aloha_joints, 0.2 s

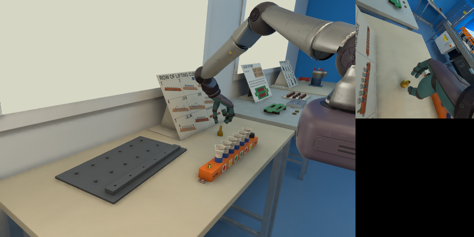R joints 35 75 11 54 129 -71 -52, 528 -396 73, 0 0 -100, -67 -74 0, 33, tips 15 23 125, 23 71 126, 7 71 125, -10 40 66, -22 39 59. Torso joints 849. Base. Camera 96 671 418, 51 -81 -29, -84 -55 6
[0.607, 1.305, 0.198, 0.945, 2.252, -1.231, -0.911, 0.34, 0.015, 0.023, 0.125, 0.023, 0.071, 0.126, 0.007, 0.071, 0.125, -0.010, 0.040, 0.066, -0.022, 0.039, 0.059, 0.849, 0.000, 0.000, 0.000]

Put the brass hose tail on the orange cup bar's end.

[0.606, 1.326, 0.197, 0.931, 2.249, -1.224, -0.908, 0.34, 0.015, 0.023, 0.125, 0.023, 0.071, 0.126, 0.007, 0.070, 0.126, -0.010, 0.040, 0.066, -0.021, 0.039, 0.060, 0.849, 0.000, 0.000, 0.000]
